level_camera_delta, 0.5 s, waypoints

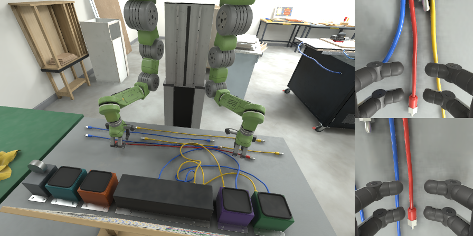R -270 637 609, 2 99 13, -10 13 -99, 23, tips 18 -19 130, 18 20 131, -18 19 131, -18 -19 130. L 327 637 557, 2 100 7, 36 -8 93, 23, tips 18 20 131, 18 -20 131, -18 -19 131, -18 19 131. Base. Camera 662, 2 61 79, 100 -3 0

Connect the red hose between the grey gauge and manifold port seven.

R475526511505499500489t500505500i500494500m500494500r500506500 L518526495502501499489t500495500i500506500m500506500r500494500 B500500500
